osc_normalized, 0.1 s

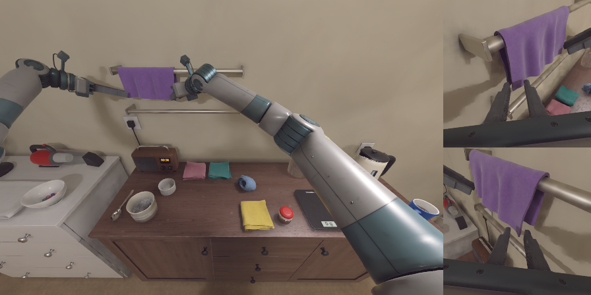R 849 217 596, 66 62 -42, 68 -73 0, 30. L 859 467 607, 66 -62 -42, -68 -73 0, 30. Base. Head 0 35. Camera 146 3 801, 82 0 -58, 0 -100 0

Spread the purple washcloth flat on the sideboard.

[0.021, 0.022, -0.015, 0.000, 0.000, 0.000, 0.57, 0.024, -0.020, -0.016, 0.000, 0.000, 0.000, 0.52, 0.000, 0.000, 0.000, 0.000, 0.000]
